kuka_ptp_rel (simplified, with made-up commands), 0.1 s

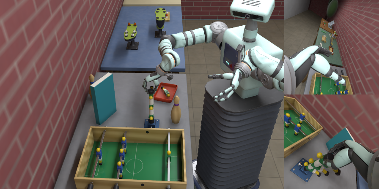R joints 83 28 -60 90 93 -131 139, 536 -26 257, 2 2 -100, 92 -40 1, 19, tips 18 23 104, 20 56 105, 5 55 104. L joints -4 107 43 123 -140 89 -50, 442 386 534, 91 -33 -27, -25 -93 29, 81, tips 13 10 103, 18 -89 104, 3 -89 105. Torso joints 339. Base. Camera 958 1154 1185, -24 -76 -60, -95 32 -3

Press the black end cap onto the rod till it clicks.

R: GRIP(4.3)
R: SET_thumb({thumb_x 1.0, thumb_y -4.9, thumb_z 2.9})
R: SET_index({index_x 0.0, index_y 3.1, index_z 1.2})
R: SET_middle({middle_x 0.1, middle_y 2.2, middle_z 1.1})
